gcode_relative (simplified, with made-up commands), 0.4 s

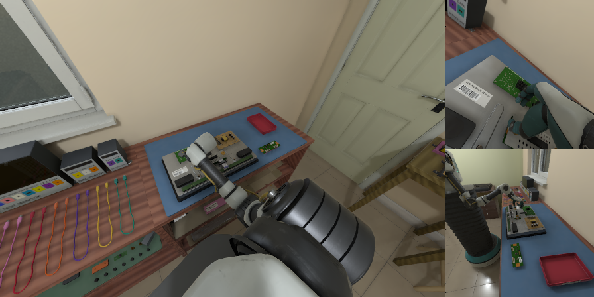R 507 -337 97, 0 0 -100, 97 -26 0, 38, tips 20 22 124, 24 75 125, 6 76 125, -10 40 66, -21 39 60. Base. Head -46 46. Camera 52 -61 713, 48 -50 -72, -72 -70 1

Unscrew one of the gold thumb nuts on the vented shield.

G91 G1 X-8.7 Y-7.3 Z0.2 A0.0 B0.0 C0.0 S42.7
M100 (thumb) -4.0 -2.4 -0.3
